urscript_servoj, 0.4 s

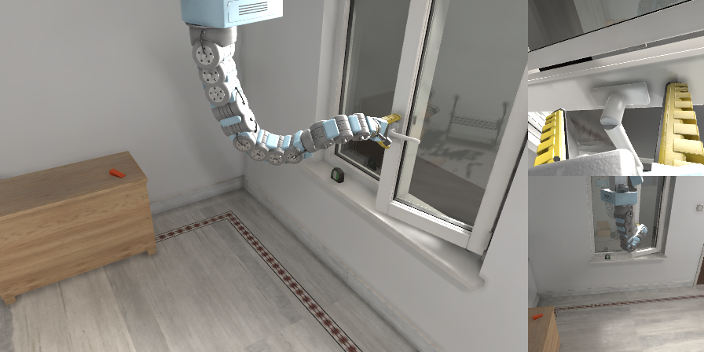R joints -112 7 -9 27 34 -26 -134, -386 478 439, -92 25 -32, -30 9 95, 92. Torso joints 270. Base. Camera 1101 1047 1104, -67 -55 -50, -64 77 1
servoj([-1.9506, 0.1279, -0.1635, 0.4644, 0.6008, -0.4603, -2.3375])
rq_move(0)
set_torso([0.270])
set_base([0.000, 0.000, 0.0000])

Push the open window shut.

servoj([-2.0170, 0.1662, -0.1737, 0.4145, 0.5339, -0.4174, -2.3339])
